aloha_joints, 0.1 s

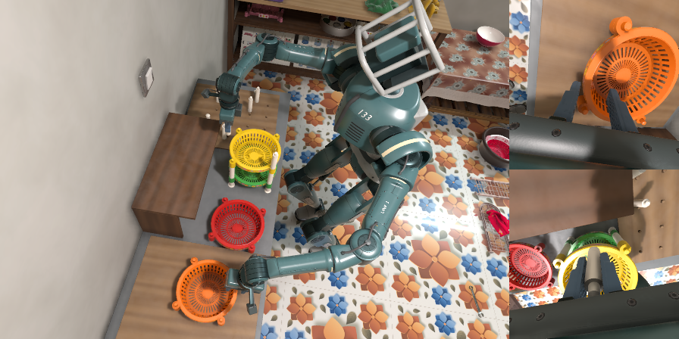R joints 94 26 -82 80 92 -101 76, 524 -124 264, -1 -2 -100, -37 -93 2, 19. L joints 77 47 -83 54 -93 70 -104, 614 411 106, 22 -7 -97, 91 -33 23, 40. Torso joints 340. Base. Camera 714 675 1219, -20 -52 -83, -96 25 8
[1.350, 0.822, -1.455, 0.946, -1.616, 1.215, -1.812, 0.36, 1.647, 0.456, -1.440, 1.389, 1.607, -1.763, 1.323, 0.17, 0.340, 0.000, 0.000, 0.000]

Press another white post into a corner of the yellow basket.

[1.350, 0.822, -1.455, 0.946, -1.616, 1.215, -1.812, 0.36, 1.646, 0.307, -1.432, 1.299, 1.596, -1.758, 1.382, 0.00, 0.340, 0.000, 0.000, 0.000]
